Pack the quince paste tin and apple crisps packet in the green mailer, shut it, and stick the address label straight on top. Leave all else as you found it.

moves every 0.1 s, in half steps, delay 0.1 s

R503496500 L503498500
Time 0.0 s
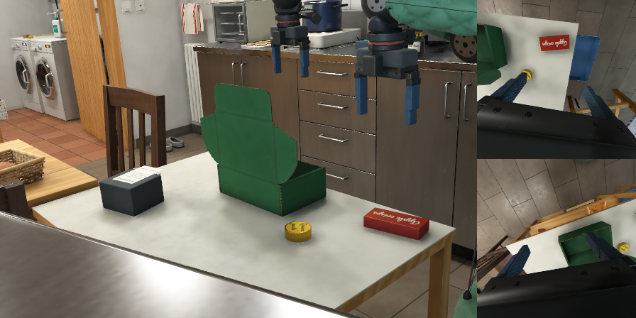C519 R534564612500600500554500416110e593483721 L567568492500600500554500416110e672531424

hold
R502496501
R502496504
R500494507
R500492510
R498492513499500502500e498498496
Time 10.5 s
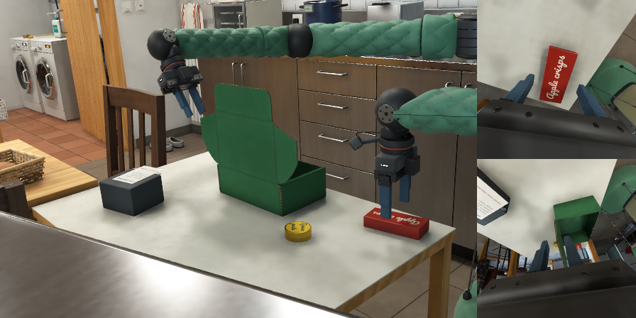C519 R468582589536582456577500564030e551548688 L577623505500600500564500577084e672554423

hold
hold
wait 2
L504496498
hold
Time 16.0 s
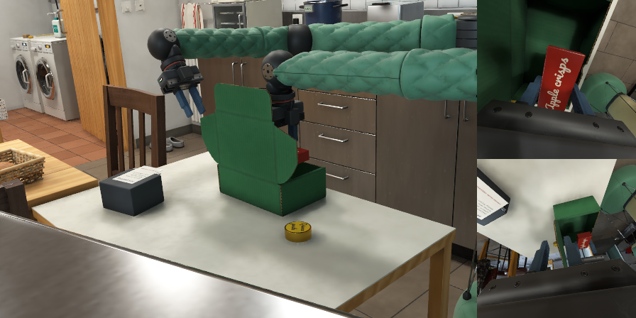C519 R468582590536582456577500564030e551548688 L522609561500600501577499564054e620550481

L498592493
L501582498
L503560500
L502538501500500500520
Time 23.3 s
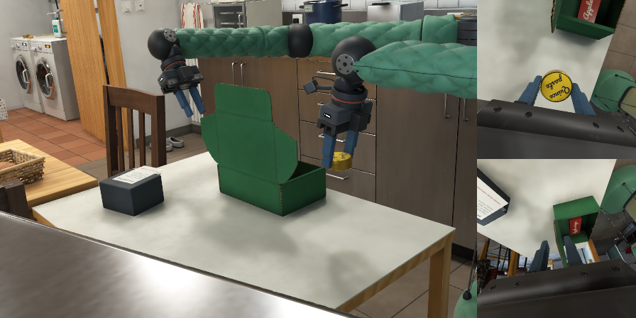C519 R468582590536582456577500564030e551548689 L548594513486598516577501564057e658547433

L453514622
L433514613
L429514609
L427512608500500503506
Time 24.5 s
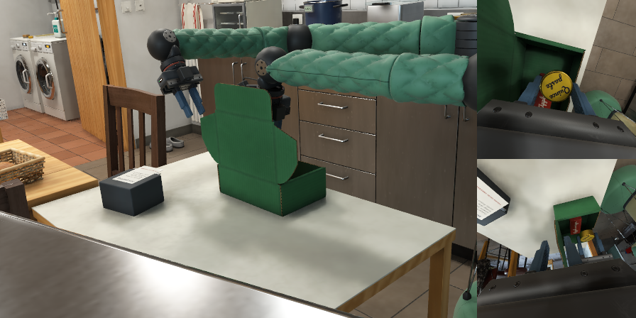C519 R468582590536582456577500564030e551548688 L510604580487598516576500565057e616551492

hold
hold
hold
L490510490
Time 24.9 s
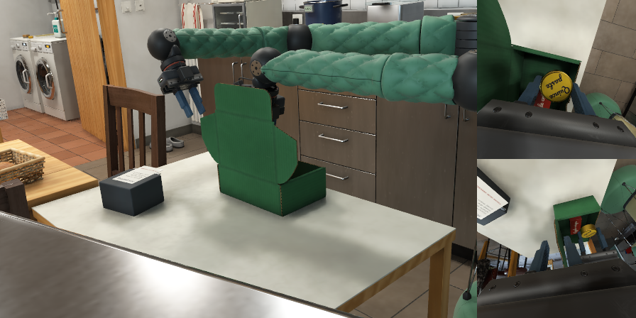C519 R468582590536582456577500564030e551548688 L509604582486598516576500565057e615551493

L480530483
L482562481501500498500
L490584487
L498594493
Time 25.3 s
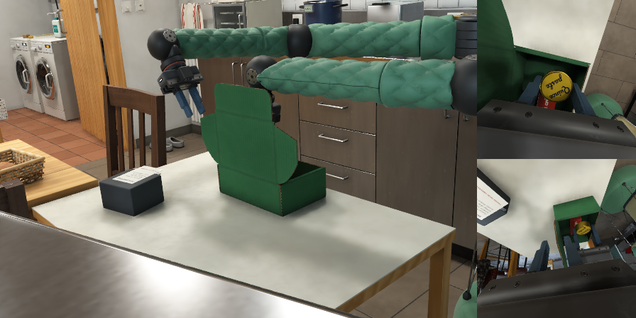C519 R468582590536582456577500564030e551548688 L505611580487598516576500564057e615555494

L501580498
L504558501
L504532501499500502518
L503514500
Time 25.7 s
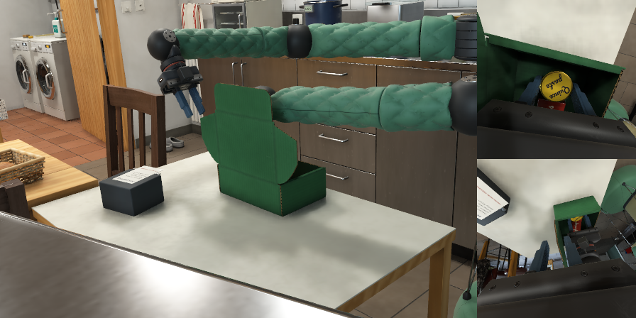C519 R468582590536582456577500564030e551548689 L504628579487598516576499564057e615564496

L503502500
hold
hold
hold
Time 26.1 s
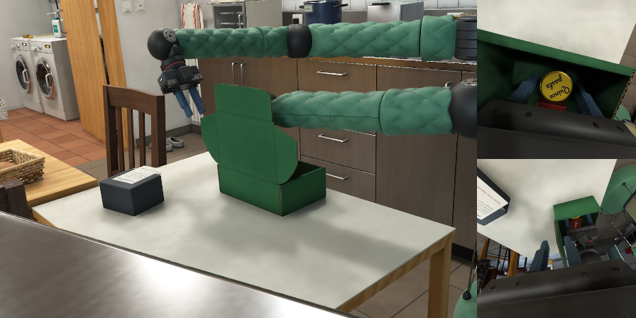C519 R468582590536582456577500564030e551548688 L505631579487598516576500564075e615566496

hold
hold
L503494500
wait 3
R504498498498500499500 L503476500
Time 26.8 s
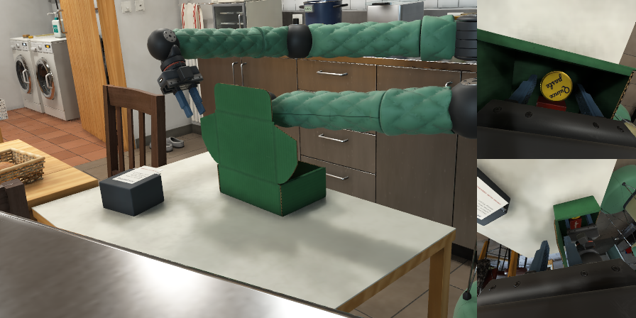C519 R468582590536582456577500564030e551548688 L505630579487598516576500564075e615565496

L504454501
L508424503
R504494501 L514408505500500500497
L528390503
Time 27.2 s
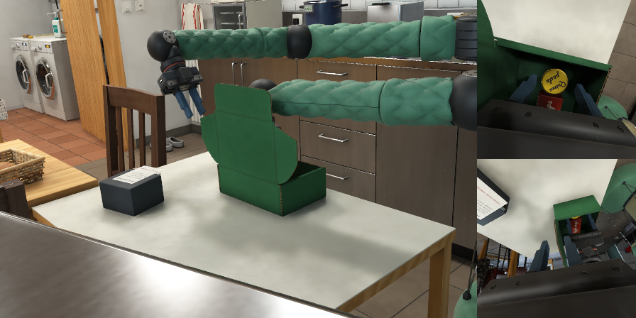C519 R468582589537582456577500564030e551548688 L505620580486598516576500564075e615561495

L545394494503500500500
L559406462505502504496
L565426426506500505500
L569434407506500505496
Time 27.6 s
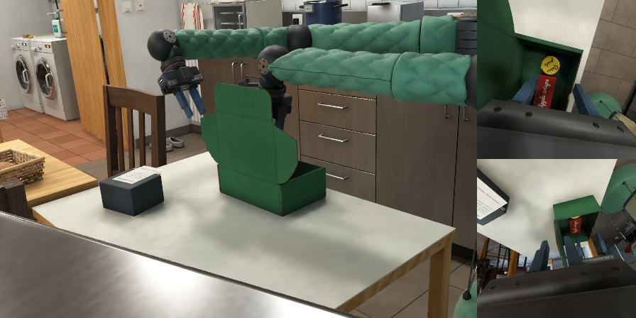C519 R468582590537582456577500564030e551548688 L516599572484597518577501564068e621549479

L568438409506500502500
L569438407506500502496
L568438409506502505500
L568440409506502505496
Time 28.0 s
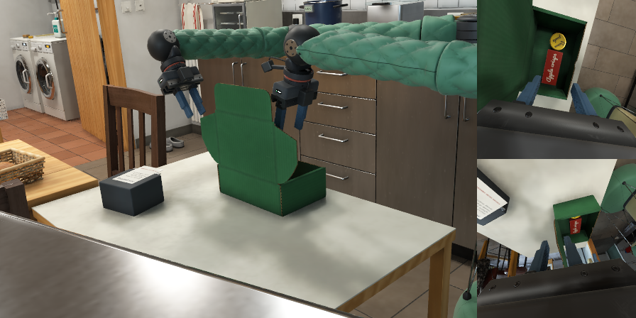C519 R468582590537582456577500564030e551548689 L529586553481596522577500564060e634546457

L567440407505500504500
L553442400506500505496
L529450397506500505500
L479476407508500503496
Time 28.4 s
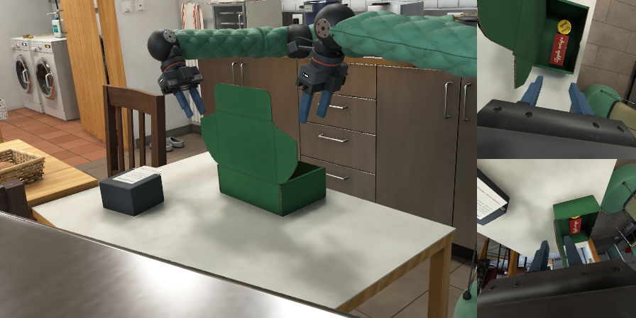C519 R468582590537582456577500564030e551548689 L539575533477594526577501564052e649544441

L436496422508500503500
L428508446505500504496
L450506467
L478500483500500503496
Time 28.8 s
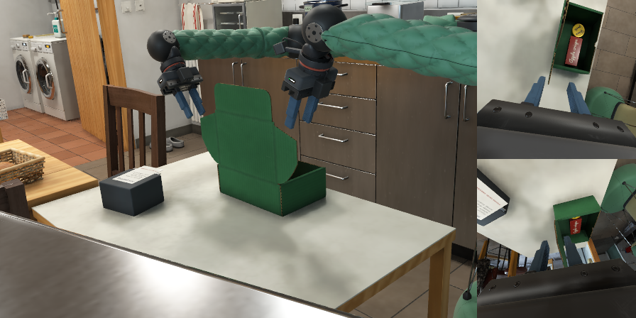C519 R468583590537582456577500564030e551549689 L527576522476592530577499564044e648547441

hold
L504494498500500500496
L503496500500500500500
L500498500500500500496
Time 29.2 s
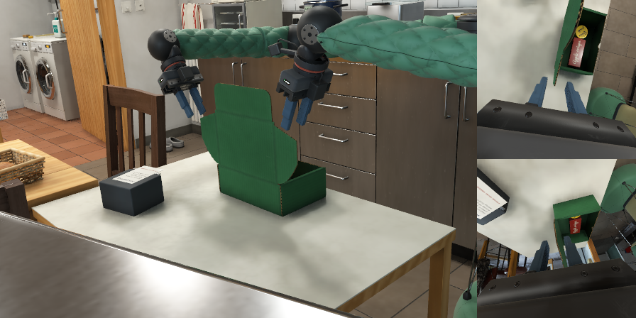C519 R468582590537582456577500564030e551548689 L525575521476592530577500564036e648547442

hold
hold
R503496500
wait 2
L503498500500500500497
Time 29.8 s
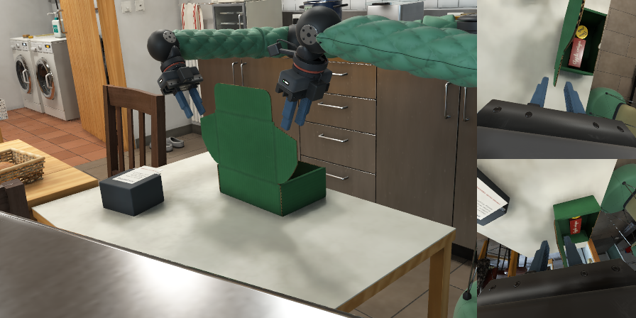C519 R468582590537582456577500564030e551548689 L525576521476592530577500564032e647547442

L503498500500500500497
hold
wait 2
R508508493 L501508506
R515522486 L497524510500500503500
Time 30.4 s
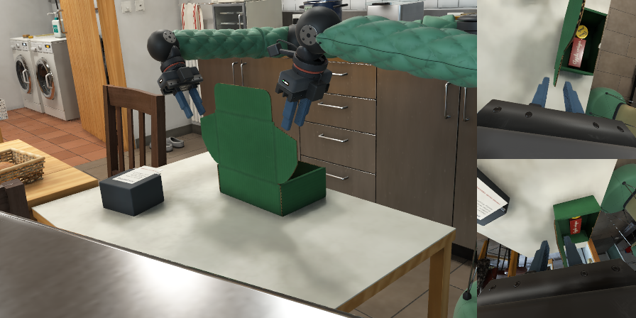C519 R468583589537582456577500564030e551549689 L525576521476592530577500564029e647547442

R522538477 L491542516
R525542474502500501496e492518481 L490550517499498502497e480526520
R524538475 L491546516
R518524483 L494530511
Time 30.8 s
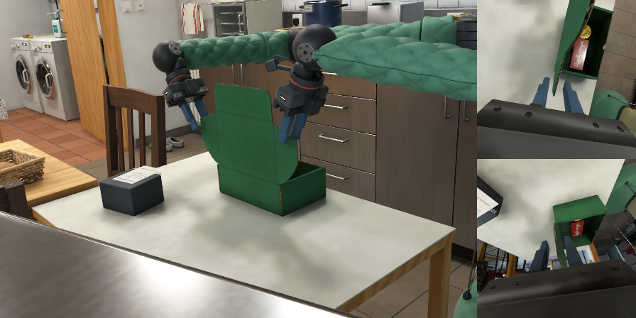C519 R472591585537582456576500564030e551551689 L523585524475592530577500564026e646551444

R512510491 L499514504
hold
R503496500
R503496500500500500494 L503496500500500500494
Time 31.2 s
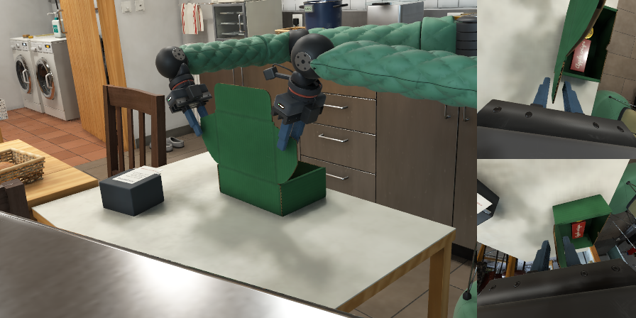C519 R473594583537582456577500564026e551552689 L522589525474592529576501564026e645552445

hold
R503496500500500500494
L503496500502500501494
R503496500500500500495
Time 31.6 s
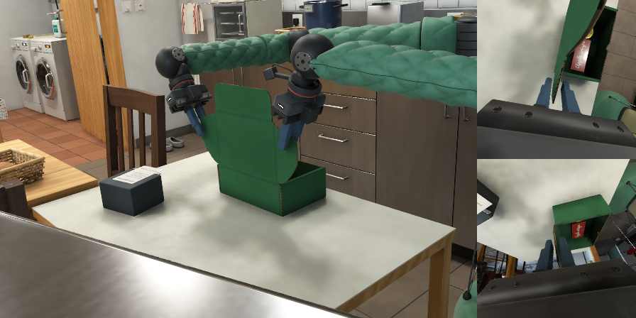C519 R473594583537582456577500564014e551552689 L522589525475592529576500564014e645552445

L503496500499500502495
R503496500500500500497
L503496500500500500497
R503496500499500502497
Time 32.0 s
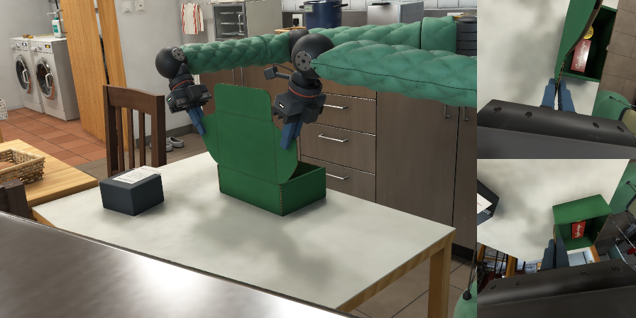C519 R473594583537582456577500564003e551552689 L522588525474592529576501564003e645552445

L503496500500500500497
hold
R503496500500500500504
L503496500500500500504
